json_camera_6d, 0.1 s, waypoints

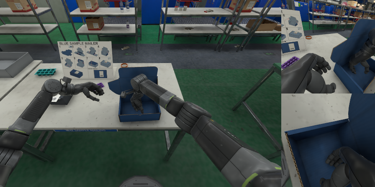R -8 108 750, 33 89 33, -52 -11 84, 42, tips 15 16 124, 21 73 125, 4 74 124, -12 78 122, -27 79 109. L -237 15 673, 68 61 41, -23 71 -67, 38, tips 15 -20 124, 21 -74 126, 4 -74 126, -12 -74 122, -28 -76 109. Base. Head 0 46. Camera 1447, 0 -69 -72
{"right": {"position": [-0.008, 0.108, 0.750], "rotation": [-0.785, 0.449, -0.427, -0.524, -0.115, 0.844], "gripper": 0.042, "thumb": [0.015, 0.016, 0.124], "index": [0.021, 0.073, 0.125], "middle": [0.004, 0.074, 0.124], "ring": [-0.012, 0.078, 0.122], "little": [-0.027, 0.079, 0.109]}, "left": {"position": [-0.237, 0.015, 0.673], "rotation": [0.700, -0.360, -0.617, -0.228, 0.706, -0.670], "gripper": 0.038, "thumb": [0.015, -0.020, 0.124], "index": [0.021, -0.074, 0.126], "middle": [0.004, -0.074, 0.126], "ring": [-0.012, -0.074, 0.122], "little": [-0.028, -0.076, 0.109]}, "base": [0.000, 0.000, 0.000], "head": [-0.001, 0.803]}

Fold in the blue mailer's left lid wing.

{"right": {"position": [-0.006, 0.115, 0.754], "rotation": [-0.786, 0.447, -0.427, -0.519, -0.102, 0.848], "gripper": 0.056, "thumb": [0.015, 0.017, 0.124], "index": [0.021, 0.088, 0.126], "middle": [0.004, 0.086, 0.127], "ring": [-0.012, 0.078, 0.122], "little": [-0.027, 0.079, 0.109]}, "left": {"position": [-0.237, 0.015, 0.674], "rotation": [0.700, -0.361, -0.616, -0.228, 0.705, -0.671], "gripper": 0.038, "thumb": [0.015, -0.020, 0.124], "index": [0.021, -0.074, 0.125], "middle": [0.004, -0.074, 0.126], "ring": [-0.012, -0.075, 0.122], "little": [-0.028, -0.076, 0.109]}, "base": [0.000, 0.000, 0.000], "head": [-0.008, 0.800]}
